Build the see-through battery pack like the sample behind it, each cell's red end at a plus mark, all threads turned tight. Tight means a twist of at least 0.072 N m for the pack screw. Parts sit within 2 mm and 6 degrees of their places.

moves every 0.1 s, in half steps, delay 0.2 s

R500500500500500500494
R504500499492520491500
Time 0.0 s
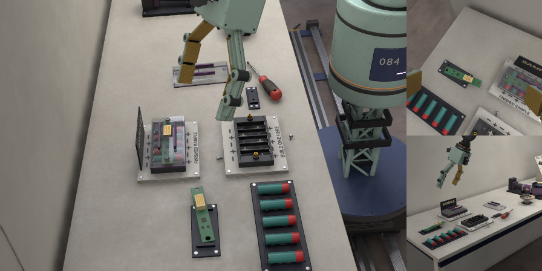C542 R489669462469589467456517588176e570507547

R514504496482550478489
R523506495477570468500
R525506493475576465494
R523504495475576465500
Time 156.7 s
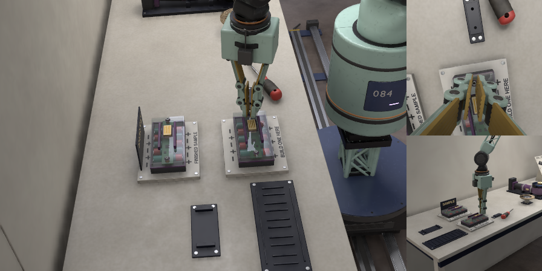C542 R516715510499600500591500459007e568534555

R500500500500582500500
R500500500497582501500
R500500500498584499500
R500498500501584498500
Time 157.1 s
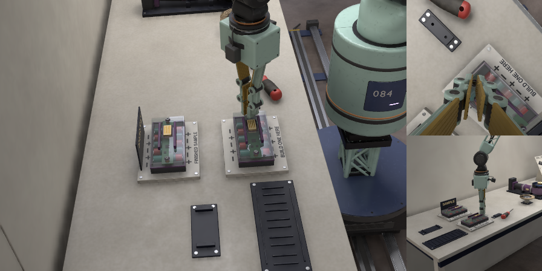C542 R516715510499600500551500414007e568534555

R500500500502582501500
R500500500501582503500
R500500500497582501500
R500500500497584497500
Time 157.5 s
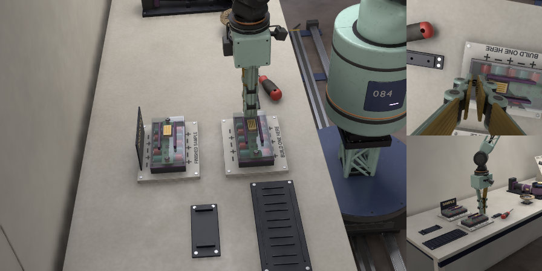C542 R516715510499600501491501400007e569534555

R500500500501584498500
R500500500502582501500
R500500500501582503500
R500500500497584501500
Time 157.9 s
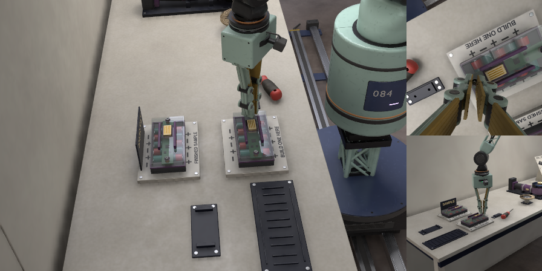C542 R516715510500600501435501424008e568535555

R500500500498584499500
R500500500500582500500
R500500500500582500500
R500500500500582500500
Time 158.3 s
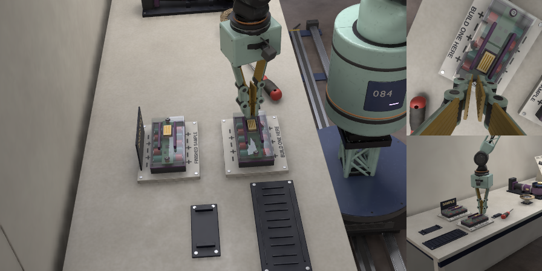C542 R516715510500600500403500476007e568535555

R500500500498584499500
R500500500500582500500
R500500500500570500500
R500500500500538500500
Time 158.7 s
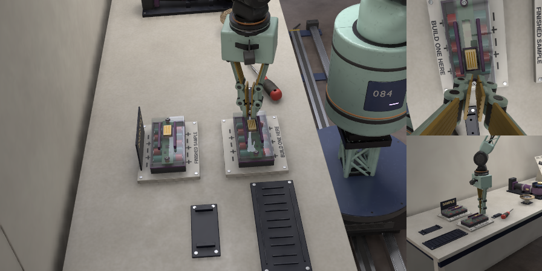C542 R516715510500600500407500537007e568535555

R500500500500512500510
R500500500500500500505
hold
hold
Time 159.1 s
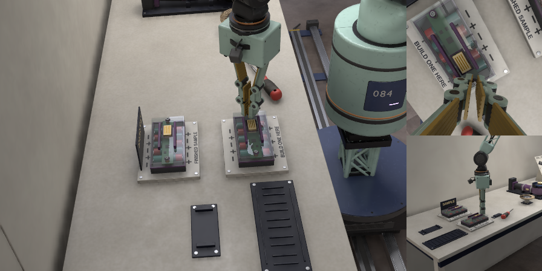C542 R516715510500600500419500558009e568535555

hold
hold
R500488500
R500478500500496500500
R500482500500466500500
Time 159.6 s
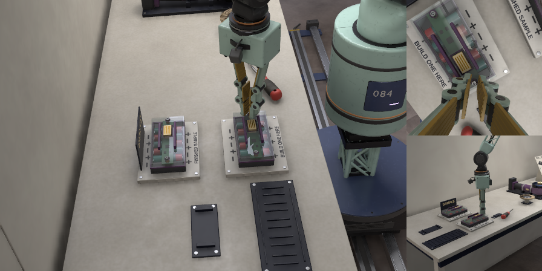C542 R516714510500600500418500558013e568534555

R500494500500434500500
R500500500500420500500
R500500500500418500500
R500502500500418500500
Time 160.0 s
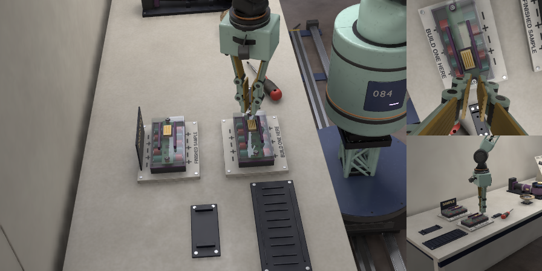C542 R516712510500600500404500529013e570533557

R500502500500416500500
R500500500500416500500
R500500500500418500500
R500500500500418500500
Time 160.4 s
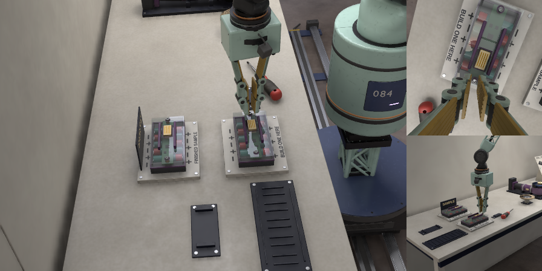C542 R516712510500600500405500468013e570533557

R500500500500418500500
R500500500500416500500
R500500500500416500500
R500500500500418500500
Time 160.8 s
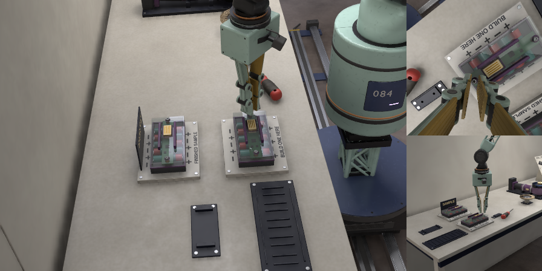C542 R516712510500600500441500420013e570533557

R500500500500418500500
R500500500500418500500
R500500500500418500500
R500500500500418500500
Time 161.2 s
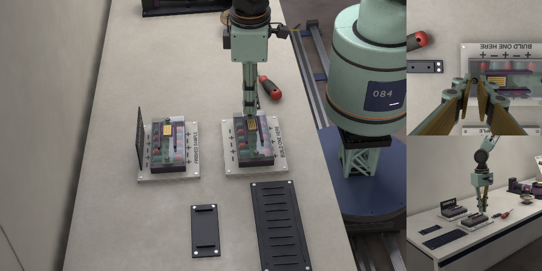C542 R516712510500600499506499400013e570533557

R500500500500418500500
R500500500500418500500
R500500500500416500500
R500500500500416500500
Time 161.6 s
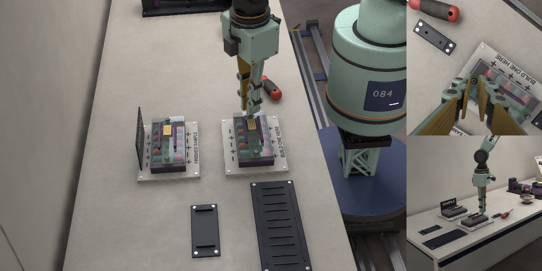C542 R516712510500600499562499422013e570533557

R500500500500418500500
R500500500500418500500
R500500500500418500500
R500500500500418500500
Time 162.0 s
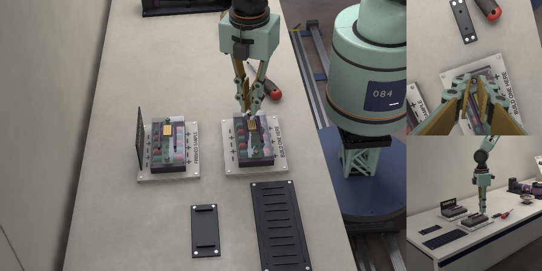C542 R516712510501600499596499472013e570533557

R500500500500418500500
R500500500500416500500
R500500500500416500500
R500500500500418500500
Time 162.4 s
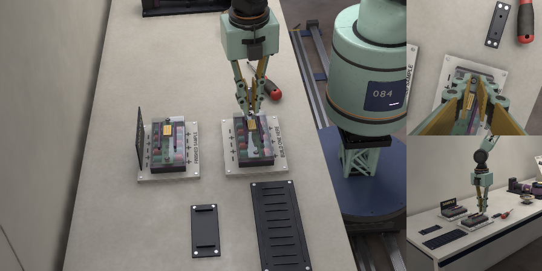C542 R516712510501600500597499525013e570533557

R500500500499418502500
R500500500500418500500
R500498500500418500500
R498500499500418500500
